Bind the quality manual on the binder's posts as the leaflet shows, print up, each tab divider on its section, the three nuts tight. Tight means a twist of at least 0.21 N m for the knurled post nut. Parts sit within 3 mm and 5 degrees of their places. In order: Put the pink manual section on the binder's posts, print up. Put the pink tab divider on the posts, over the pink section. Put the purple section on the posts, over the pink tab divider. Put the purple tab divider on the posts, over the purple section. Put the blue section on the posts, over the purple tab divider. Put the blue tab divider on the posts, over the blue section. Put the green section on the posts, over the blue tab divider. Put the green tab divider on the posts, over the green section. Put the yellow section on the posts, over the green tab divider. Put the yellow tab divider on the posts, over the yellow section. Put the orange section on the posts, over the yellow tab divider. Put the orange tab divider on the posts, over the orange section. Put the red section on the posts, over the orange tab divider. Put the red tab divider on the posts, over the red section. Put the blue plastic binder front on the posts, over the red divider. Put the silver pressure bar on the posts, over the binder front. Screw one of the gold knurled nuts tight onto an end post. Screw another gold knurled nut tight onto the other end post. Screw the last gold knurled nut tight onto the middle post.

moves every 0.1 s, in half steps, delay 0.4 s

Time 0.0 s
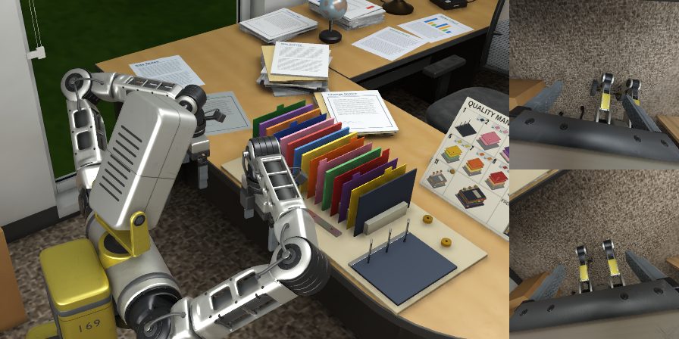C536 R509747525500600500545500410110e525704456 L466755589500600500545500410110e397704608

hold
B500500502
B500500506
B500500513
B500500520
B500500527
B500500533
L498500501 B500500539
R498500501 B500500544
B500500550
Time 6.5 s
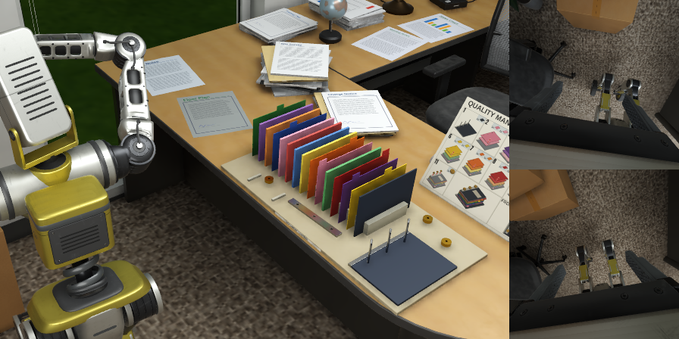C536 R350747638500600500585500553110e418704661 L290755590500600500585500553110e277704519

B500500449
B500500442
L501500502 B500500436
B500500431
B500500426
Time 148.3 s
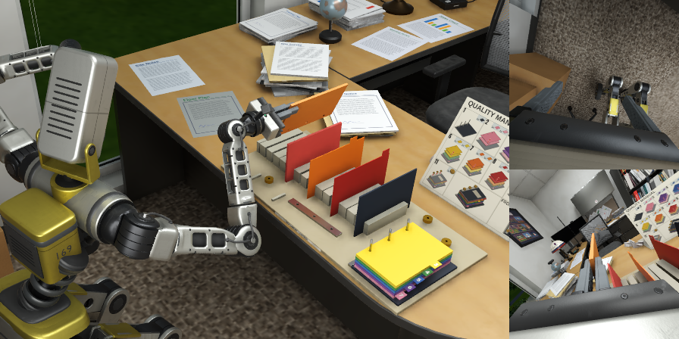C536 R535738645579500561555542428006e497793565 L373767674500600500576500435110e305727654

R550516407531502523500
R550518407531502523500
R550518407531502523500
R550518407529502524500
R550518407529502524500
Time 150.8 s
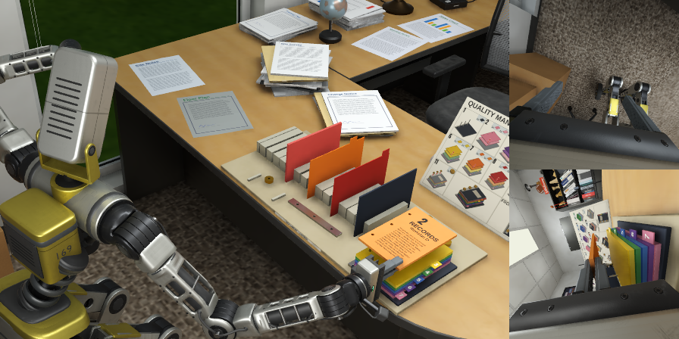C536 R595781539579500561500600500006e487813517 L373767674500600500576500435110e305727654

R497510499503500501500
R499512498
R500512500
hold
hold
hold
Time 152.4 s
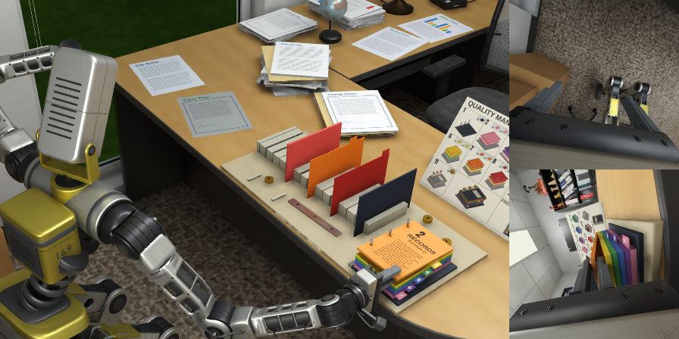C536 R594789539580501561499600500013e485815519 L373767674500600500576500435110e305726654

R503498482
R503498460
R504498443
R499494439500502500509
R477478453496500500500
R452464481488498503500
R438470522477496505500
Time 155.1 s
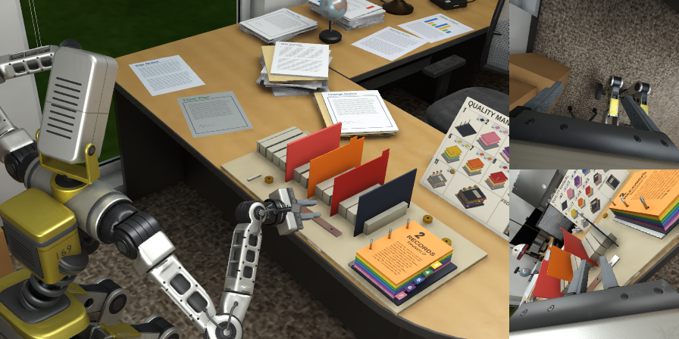C536 R547778584580533551526556422022e488803502 L373767674500600500576500435110e305726654

R481498564483490466500
R481498564483490466500
R484498565484490467500e507506538
R491500572487490473500
R502500577488492477500
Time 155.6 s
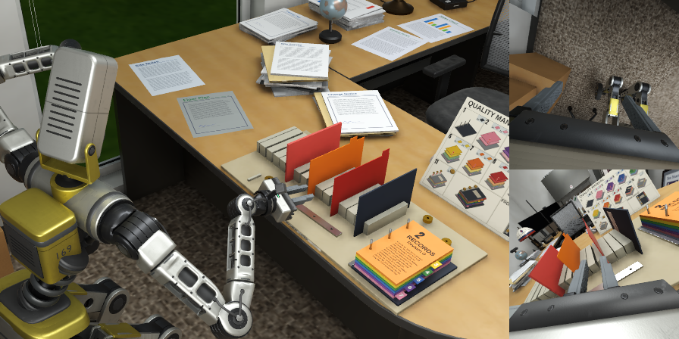C536 R543777602582517554547532418022e493804510 L373767674500600500576500435110e305726654

R510500567493496485500
R512498549
R509500525
hold
hold
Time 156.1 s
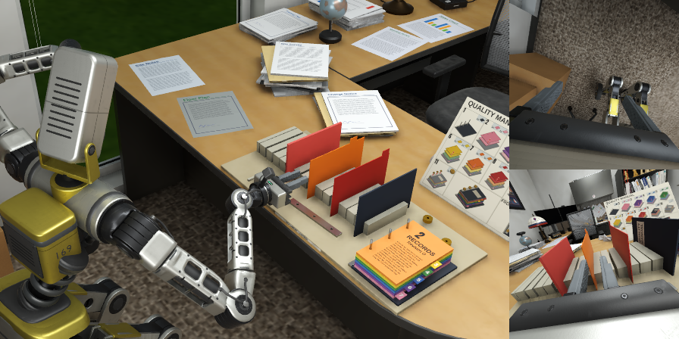C536 R540777622580501560560502420022e495806523 L373767674500600500576500435110e305726654

hold
hold
hold
R502500499
hold
hold
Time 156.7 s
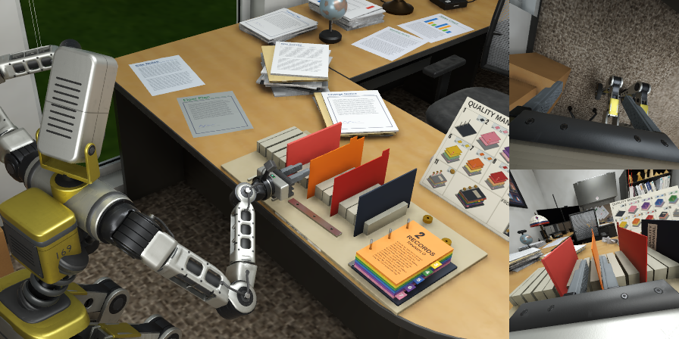C536 R542777629580500560560500420022e495807530 L373767674500600500576500435110e305726654

hold
R509502506
R519502514
R527500523
R529500524
R527500523
R521502518
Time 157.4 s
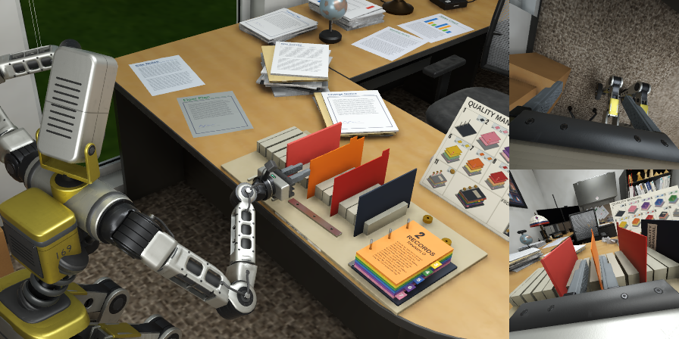C536 R542777628580500560560500420022e495807530 L373767674500600500576500435110e305726654

R514500510
hold
hold
R497500499500498500478
hold
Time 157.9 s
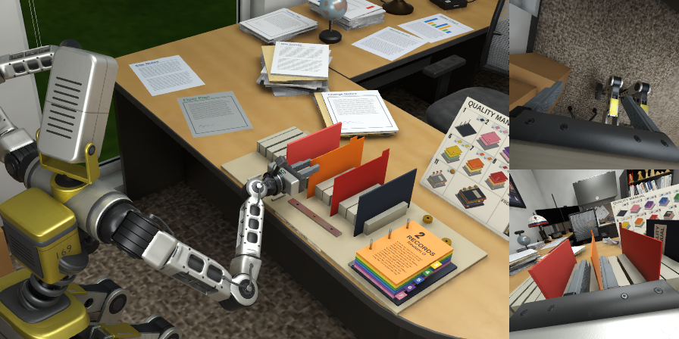C536 R549777634580500560560500420022e496806536 L373767674500600500576500435110e305726654

hold
hold
hold
hold
hold
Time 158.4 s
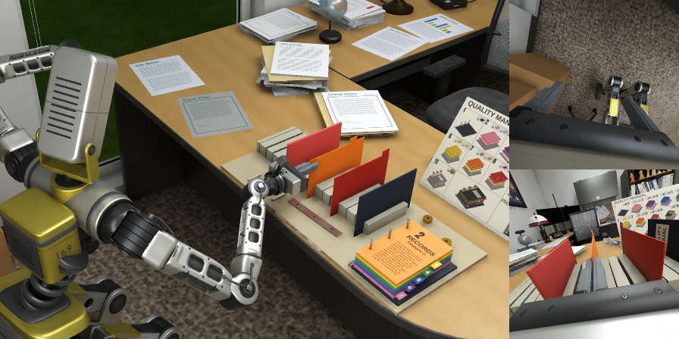C536 R550777635579500561561500421001e496806536 L373767674500600500576500435110e305726654

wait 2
R499500503
hold
R500500500500500500500
R500500500
R500496500
R500482500e511486502
R500460500
R500434500
R502412499
R504404491505500504500
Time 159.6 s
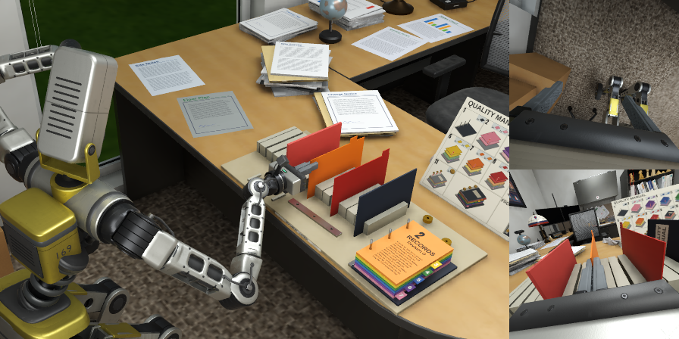C536 R550777635580500561561500420001e496806536 L373767674500600500576500435110e305726654

R506412480511500507500
R509446466520500513500e512480490
R514482455526500519500e502500470
R517500449528500522500
R517502449531500523500
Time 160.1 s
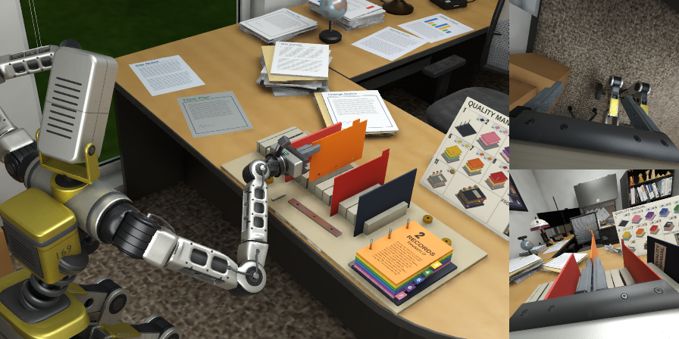C536 R550762635580500561561500420001e501798541 L373767674500600500576500435110e305726654

R517502449531500523500
R517504449528500522500
R517502449528500522500
R517502449529500524500
R516502450531500523500
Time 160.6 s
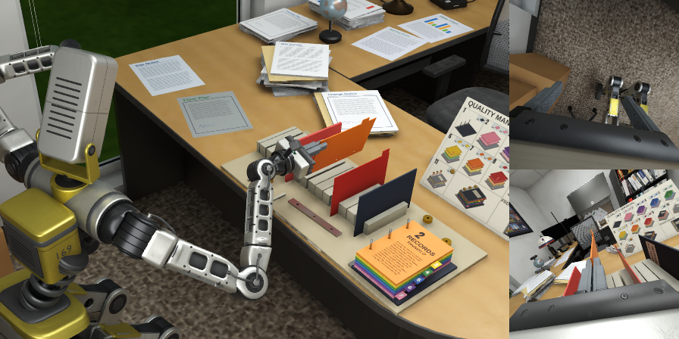C536 R553752624579500561559526423001e502798534 L373767674500600500576500435110e305726654

R517500449530502521500
R517502449528502522500
R517502449528500522500
R517502449528500522500e484514479
R517502449531500523500e484514482
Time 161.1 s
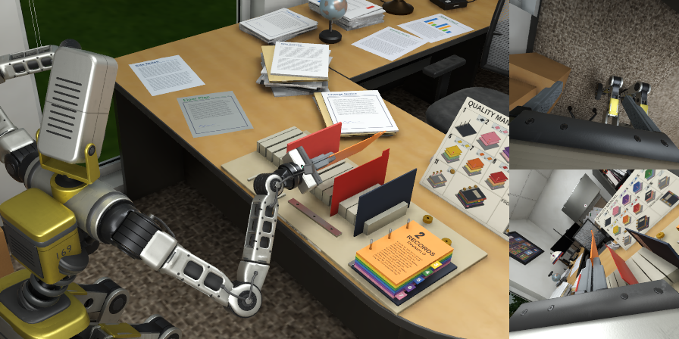C536 R558753609579500561549561437001e498803526 L373767674500600500576500435110e305726654

R517500449531502523500
R517502449528502522500
R516502450528500522500
R517502449528500522500
R519502448529500524500
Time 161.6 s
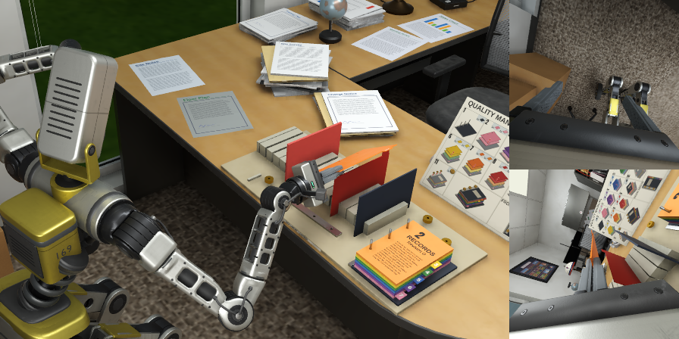C536 R562754595579500561533584457001e493807520 L373767674500600500576500435110e305726654

R521506444528500522500
R531518433527502521500
R542530424523502518500
R549542421517500513500
R552550422511500507500
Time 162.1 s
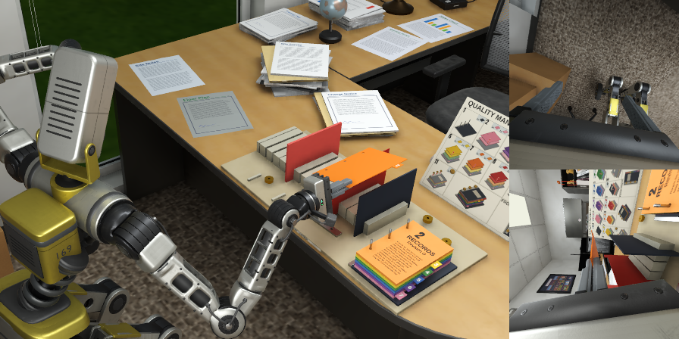C536 R567754581579500561514597482001e490811518 L373767674500600500576500435110e305726654

R556556424
R555556427
R555556427
R555556430
R547548439
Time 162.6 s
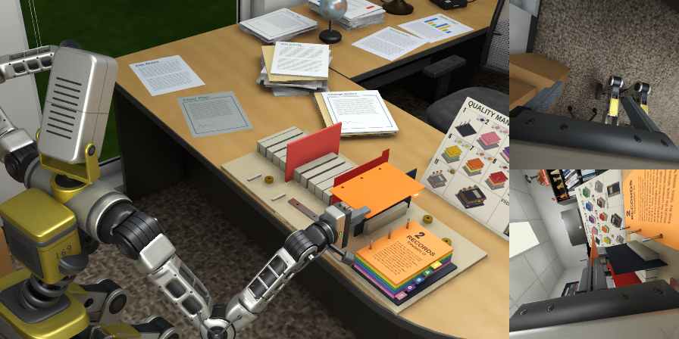C536 R577763562579500561500600500001e485814514 L373767674500600500576500435110e305726654

R537538453
R522528472
R510520486
R502510496
hold
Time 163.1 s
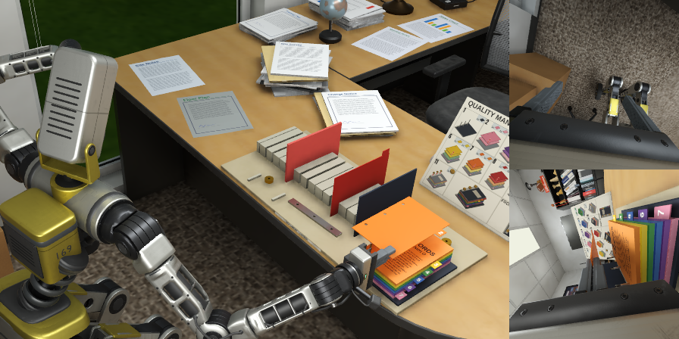C536 R591778543579500561500600501001e484812509 L373767674500600500576500435110e305727654

hold
R500506500
R500512500500502500500
R500514500
R500512500
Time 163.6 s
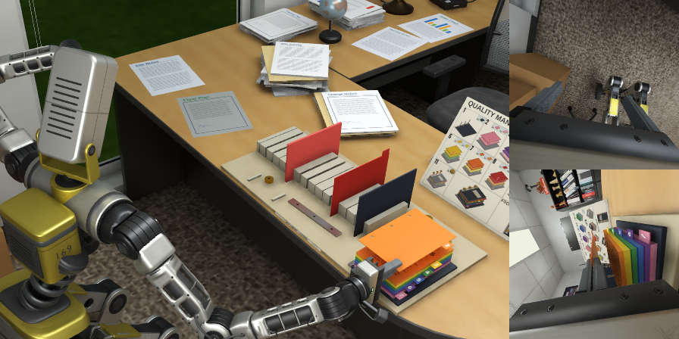C536 R594782539579500561500600501001e485812509 L373767674500600500576500435110e305726654

R500508500
hold
hold
R500510500
R500520500498500501510
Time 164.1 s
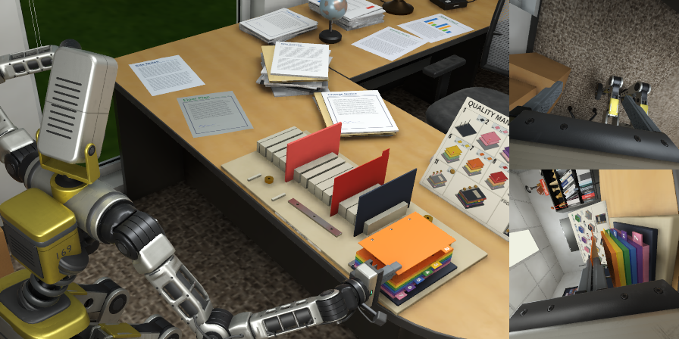C536 R594785539580500560499600500001e484813510 L373767674500600500576500435110e305726654

R500516500498500501508
hold
hold
hold
hold
R500500481
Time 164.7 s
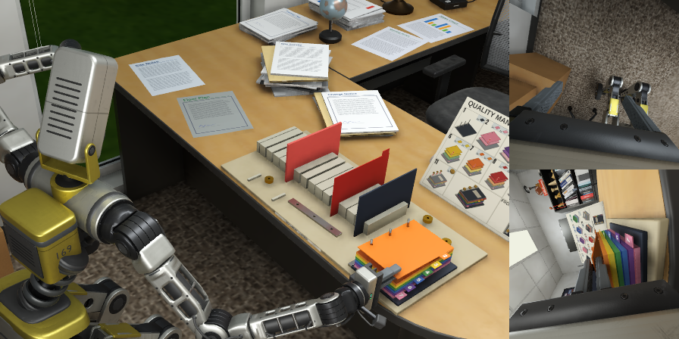C536 R594788539580501560499600500008e483813510 L373767674500600500576500435110e305726654

R501500461
R504498443
R499494439500500500514
R479478459497498499500
R456464490492498498500
R442468535483498496500
R437482573477498498500
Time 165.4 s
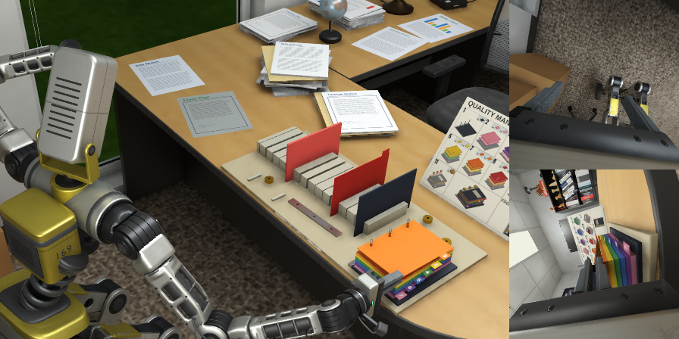C536 R595788532580501560499600500007e484812508 L373767674500600500576500435110e305726654

R436490593475498497500
R434490594475496497500
R436490593475496497500
R436490593473496496500
R436490593474496493500
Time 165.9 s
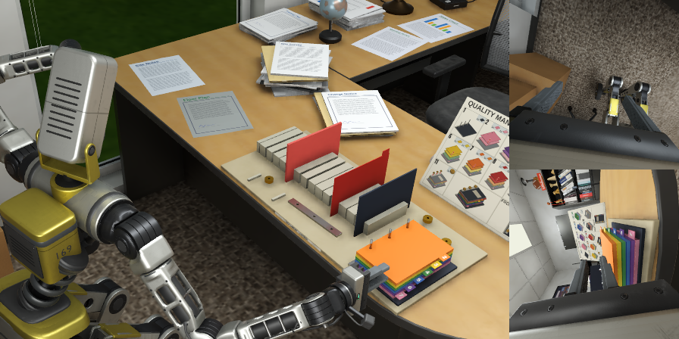C536 R583782534579506561501599489021e477814503 L373767674500600500576500435110e305726654

R437490592474494493500
R439490594473494491500
R440492595473496487500
R441494594472496482500e528490518
R445496592472494478500
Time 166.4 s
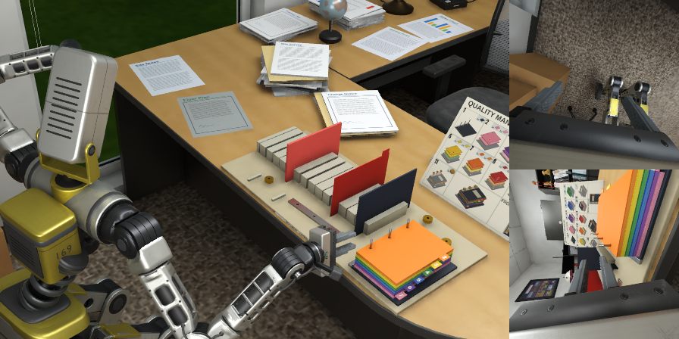C536 R568779557578517560504594467021e474816503 L373767674500600500576500435110e305726654

R450496589471494476500
R452498585471494473500
R458498579475494471500
R460500575476494470500
R462502574476494470500
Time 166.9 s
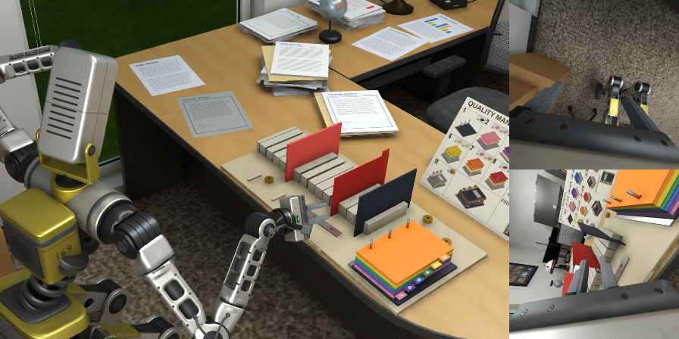C536 R551777584579523557519580443021e481814508 L373767674500600500576500435110e305726654

R461502572476494470500
R462500571475494471500e514496548
R463500573475494471500e513496551
R463500573476494470500e510498553
R462502574476494470500
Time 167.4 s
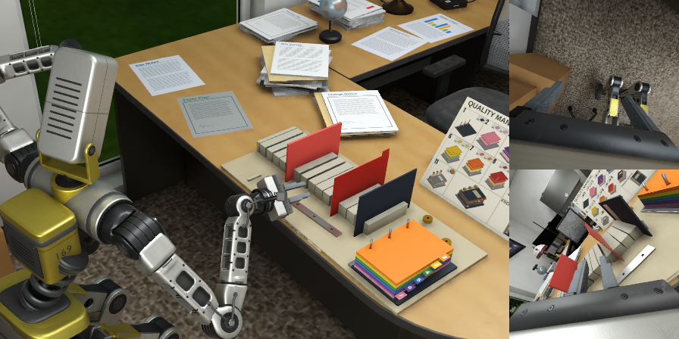C536 R540777606581516556539556427021e487814519 L373767674500600500576500435110e305726654

R461500572476494470500
R462500574477494472500
R473502581479494475500
R487502584483494480500
R503502572490496488500
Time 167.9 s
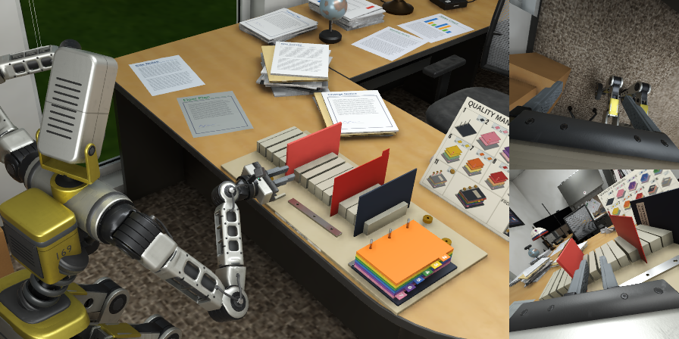C536 R531777623582507557553529420021e490813534 L373767674500600500576500436110e305727654

R511500550e503486538
R509500525
hold
hold
hold
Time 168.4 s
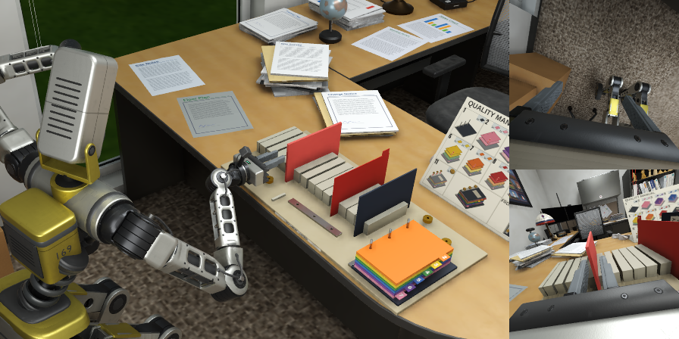C536 R525777644580500560560501420021e489812550 L373767674500600500576500435110e305726654

hold
R511500507
R521502515
R527500521
R528500522
R529500520
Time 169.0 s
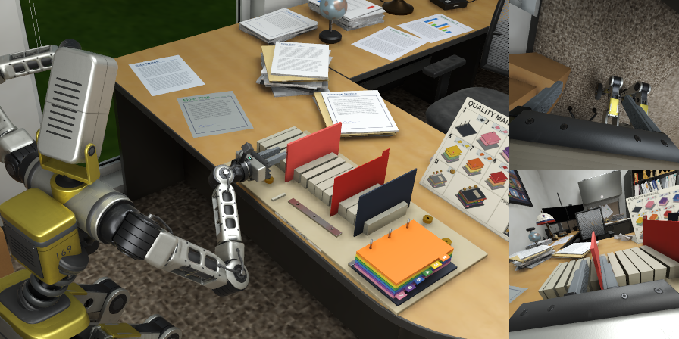C536 R526777649580500561561500420021e490811552 L373767674500600500576500435110e305727654

R524500516
R514498510
hold
hold
R500502500500500500478
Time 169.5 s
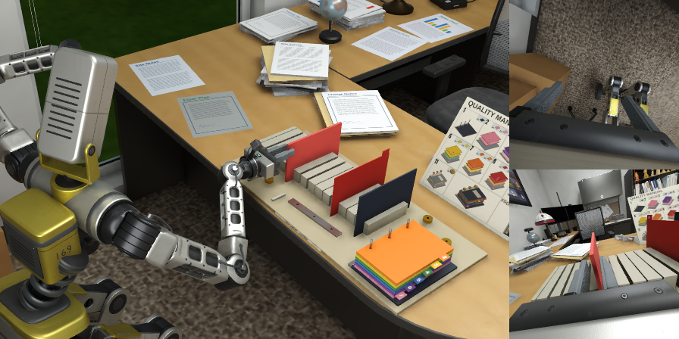C536 R533777654580500561561500420021e490809555 L373767674500600500576500435110e305727654

R500502500
hold
hold
hold
hold
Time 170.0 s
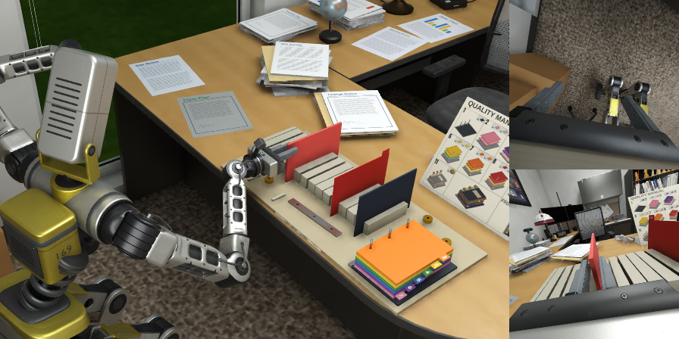C536 R535777655580500561561500420006e491808556 L373767674500600500576500435110e305727654

R500482500
R500460500
R500428500e518466521
R500406500e522454527
R500392500e521448534
R499390498e518446536
R504396488507500500500e517450527
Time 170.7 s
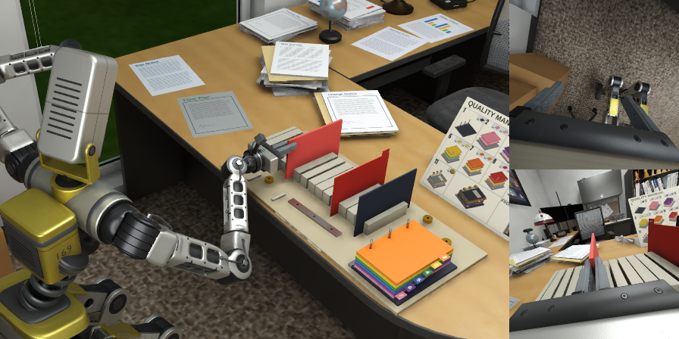C536 R535774655580501561561500420006e491806558 L373767674500600500576500435110e305727654

R513408473512500504500
R524448449519500512500
R534486431526500519500
R539510423530502521500
R540510420532502520500
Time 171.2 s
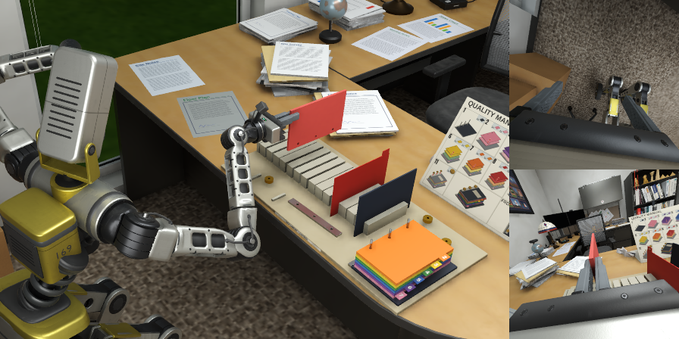C536 R535747654580500561561502420006e497793566 L373767674500600500576500436110e305726654

R537512420531500523500
R537512420531500523500
R538510421530502521500e497524447
R540510420530502521500
R540510420531502523500
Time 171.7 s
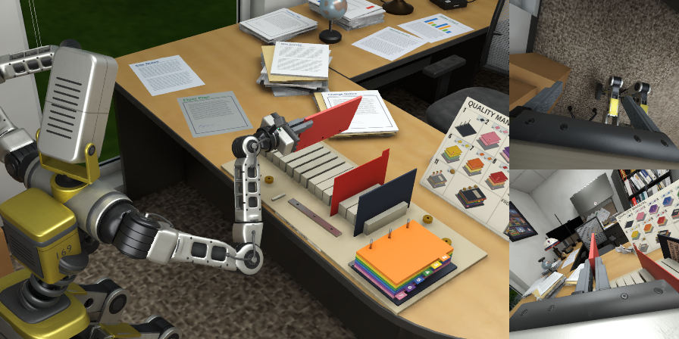C536 R543742637580500561558529424006e499797556 L373767674500600500576500435110e305726654

R538512421531500523500
R538512421530500521500
R538510421530502521500
R538510421531502523500
R538512421529502524500
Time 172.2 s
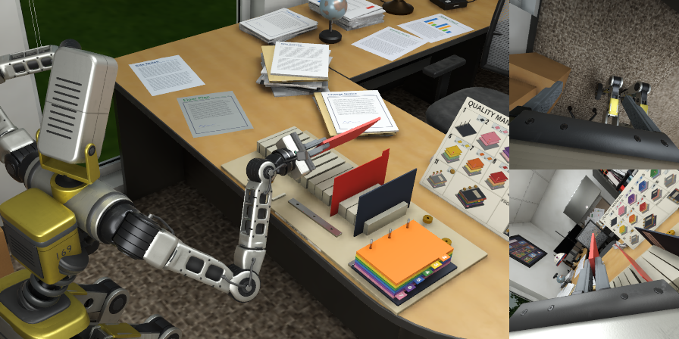C536 R554746614580500561547563439006e497804542 L373767674500600500576500435110e305727654

R540512420528500522500
R540510420530500521500
R540510420531502523500
R538512421531502523500
R540514420531502523500
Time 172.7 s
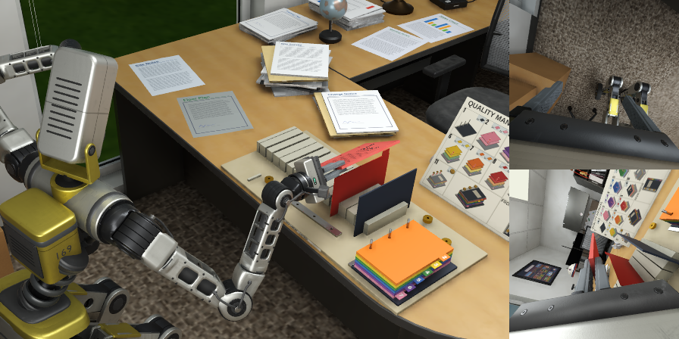C536 R563749595580500561533584457006e493810532 L373767674500600500576500435110e305727654

R543518418530500521500
R545530417526500519500
R546542416521502515500
R549556421515502512500
R549564428510500508500
